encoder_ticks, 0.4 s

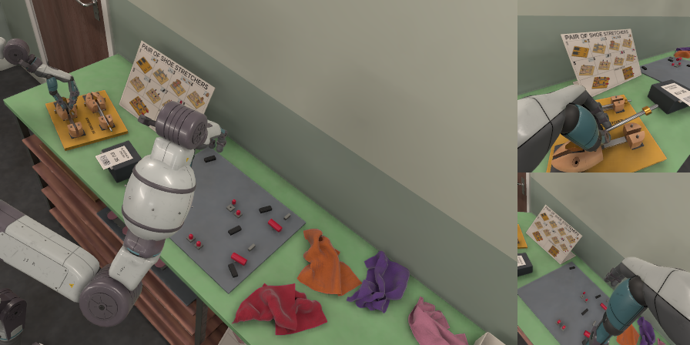R joints 30 67 47 108 75 -111 0, 465 -672 459, 0 0 -100, 100 0 0, 119, tips 21 -14 152, 30 130 154, 6 130 155. L joints 109 51 -107 100 -77 30 -162, 711 99 105, -27 -39 -88, -86 50 4, 2, tips 21 -46 153, 33 -67 155, 10 -68 154. Torso joints 485. Base. Camera -213 -1079 1303, 64 23 -74, 46 -88 13
2392,2810,2586,3275,2899,790,2053,119,21,-14,152,30,130,154,6,130,155,3287,2624,835,3185,1167,2389,204,2,21,-46,153,33,-67,155,10,-68,154,485,0,0,2048

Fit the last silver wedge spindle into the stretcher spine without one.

2391,2809,2587,3275,2899,790,2053,119,21,-14,152,30,130,154,6,130,155,3344,2587,749,3238,866,2392,456,0,25,-67,146,31,-57,151,8,-58,148,485,0,0,2048
